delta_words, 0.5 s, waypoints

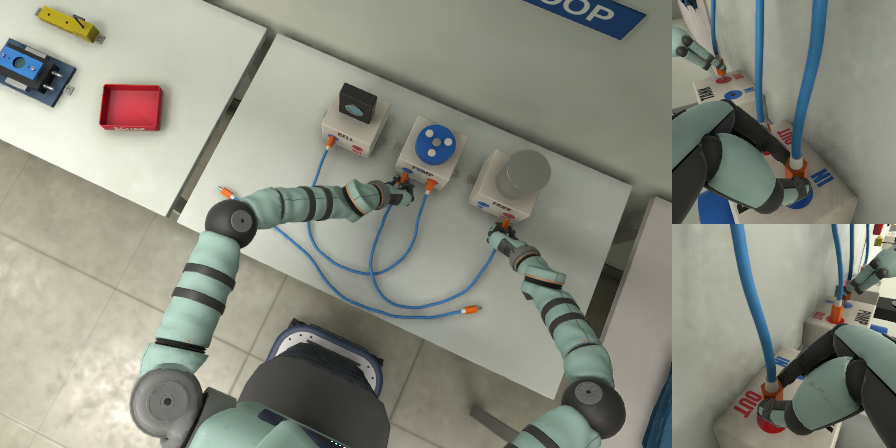R 405 1165 209, 39 69 62, -90 14 41, 4, tips 13 28 104, 13 52 106, 6 38 53. L 165 1166 323, 24 64 73, -90 -14 42, 5, tips 13 -27 104, 13 -51 105, 6 -38 53. Base. Camera 1214, 0 98 18, 100 0 0

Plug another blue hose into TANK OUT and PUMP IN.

R right 4 up 1 away 7 tipaway 0 close 4t501514495i502487495m500500500 L right 3 up 1 away 7 tipaway 0 close 5t501487496i502512496m500501501 B500500500
